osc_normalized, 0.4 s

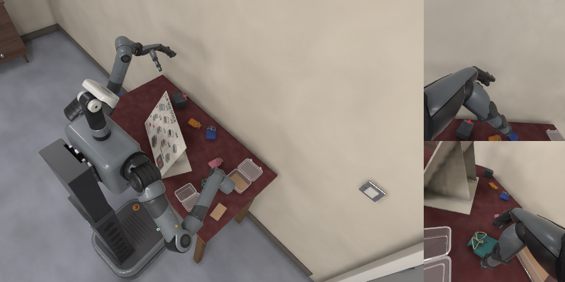R 416 -301 76, -13 19 -97, 78 63 2, 79, tips 17 -1 124, 28 94 125, 6 94 125, -13 41 65. L 571 199 507, 25 -75 -62, -97 -19 -16, 96, tips 17 13 122, 29 -106 123, 6 -107 125, -18 -107 121. Base. Camera -212 -679 1476, 48 32 -81, 66 -74 10

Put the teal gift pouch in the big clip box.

[0.004, 0.007, -0.017, 0.001, 0.001, -0.008, -0.66, 0.000, 0.000, 0.000, -0.001, 0.006, 0.000, 0.000, 0.000, 0.000, 0.000, 0.000, 0.015, 0.000, 0.000, 0.000, 0.000, 0.000, 0.000, -1.00, 0.000, 0.000, 0.000, 0.000, 0.000, 0.000, 0.000, 0.000, 0.000, 0.000, 0.000, 0.000, 0.000, 0.000, 0.000]
